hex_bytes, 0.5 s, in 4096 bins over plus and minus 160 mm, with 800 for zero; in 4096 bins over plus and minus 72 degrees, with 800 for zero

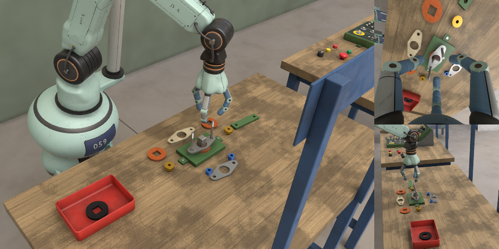R 94 657 910, -2 100 1, 67 2 -74, 58, tips 0 -37 146, 32 18 147, -32 19 147. Base. Camera 791, 3 61 79, 100 -5 0

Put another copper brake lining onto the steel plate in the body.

BAA54593A7E080D7E59B68008038047FB804801804804801800800800
